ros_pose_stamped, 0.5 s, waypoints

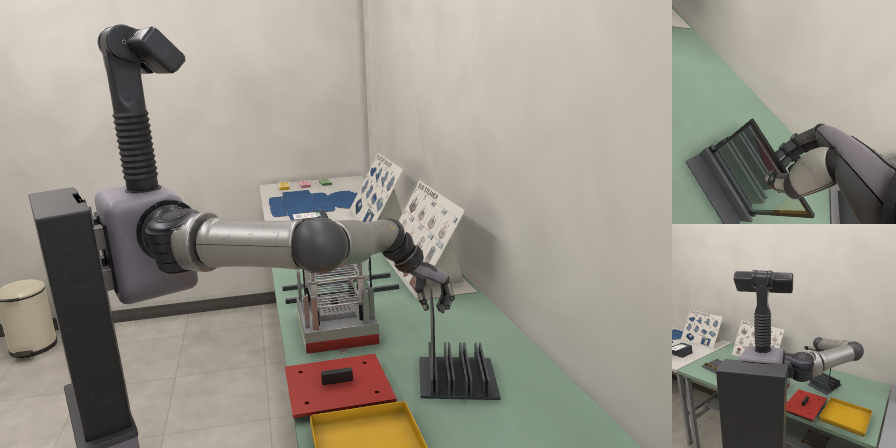R 567 -268 962, 0 1 -100, 89 -46 0, 16, tips 13 25 104, 18 54 105, 3 53 105, -11 54 102. Base. Camera -156 -1134 1503, 47 83 -29, 86 -51 -6
pose: {position: {x: 0.5673, y: -0.2683, z: 0.9622}, orientation: {x: -0.854, y: -0.520, z: -0.001, w: 0.003}}
gripper: {position: 0.0158}
thumb: {thumb_x: 0.0125, thumb_y: 0.0251, thumb_z: 0.1044}
index: {index_x: 0.0178, index_y: 0.0537, index_z: 0.1055}
middle: {middle_x: 0.0034, middle_y: 0.0533, middle_z: 0.1052}
ring: {ring_x: -0.0105, ring_y: 0.0543, ring_z: 0.1018}
base: {forward: 0.0000, left: 0.0000, turn_left: 0.000}

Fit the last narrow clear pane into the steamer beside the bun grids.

pose: {position: {x: 0.5676, y: -0.2689, z: 0.9607}, orientation: {x: -0.854, y: -0.520, z: -0.001, w: 0.002}}
gripper: {position: 0.0066}
thumb: {thumb_x: 0.0125, thumb_y: 0.0301, thumb_z: 0.1044}
index: {index_x: 0.0178, index_y: 0.0487, index_z: 0.1055}
middle: {middle_x: 0.0034, middle_y: 0.0483, middle_z: 0.1052}
ring: {ring_x: -0.0105, ring_y: 0.0503, ring_z: 0.1018}
base: {forward: 0.0000, left: -0.0001, turn_left: 0.000}
